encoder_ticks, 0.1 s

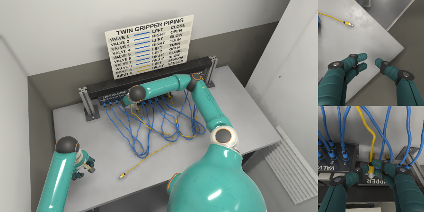R joints 98 64 -54 107 62 -101 -5, 595 -235 163, 47 -23 -85, 44 90 0, 6, tips 0 -12 145, 12 10 146, -12 12 146. L joints 123 67 -77 99 108 -96 -30, 504 175 202, 1 0 -100, 0 100 0, 15, tips 0 17 146, 12 -16 146, -12 -15 147. Torso joints 407. Base. Camera 86 278 1128, 31 -49 -82, -83 -56 2
3161,2781,1431,3265,2756,898,1988,6,0,-12,145,12,10,146,-12,12,146,3444,2814,1174,3170,3276,955,1704,15,0,17,146,12,-16,146,-12,-15,147,407,0,0,2048

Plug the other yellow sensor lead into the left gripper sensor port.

3153,2775,1431,3212,2765,915,1959,0,0,1,139,12,0,142,-12,1,142,3443,2815,1175,3169,3276,955,1703,15,0,17,146,12,-17,147,-12,-15,147,407,0,0,2048
